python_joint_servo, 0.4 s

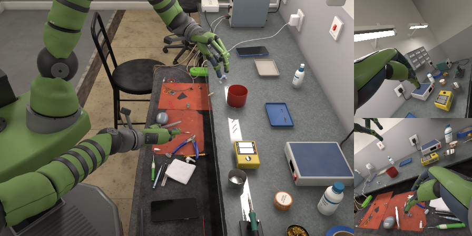R joints -10 88 50 104 17 -31 -25, 340 425 143, -44 71 -55, 85 53 0, 30, tips 16 9 146, 15 74 144, 6 33 81. L joints 68 5 -3 126 -84 -74 29, 425 597 336, 74 -7 -67, -67 6 -74, 9, tips 17 -24 147, 15 -62 144, 6 -34 83. Torso joints 490. Camera 909 -84 895, -52 52 -68, 71 71 0
right.servo_j([-0.177, 1.538, 0.879, 1.823, 0.291, -0.533, -0.433])
right.gripper.move(0.030)
right.move_thumb(0.016, 0.009, 0.146)
right.move_index(0.015, 0.074, 0.144)
right.move_middle(0.006, 0.033, 0.081)
left.servo_j([1.185, 0.082, -0.047, 2.202, -1.469, -1.286, 0.510])
left.gripper.move(0.009)
left.move_thumb(0.017, -0.024, 0.147)
left.move_index(0.015, -0.062, 0.144)
left.move_middle(0.006, -0.034, 0.083)
torso.move(0.490)

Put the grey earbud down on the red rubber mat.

finish()
